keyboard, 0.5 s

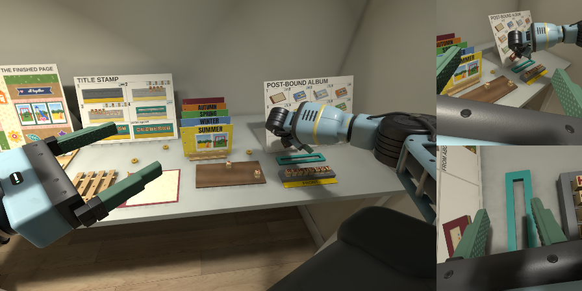R 351 456 548, 72 67 17, 23 0 -97, 51. L -130 166 193, 65 7 76, 75 9 -65, 110. Base. Camera 1327, 0 64 77, 100 0 0

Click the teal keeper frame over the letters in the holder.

R> a5 f11 s8 e6 l1
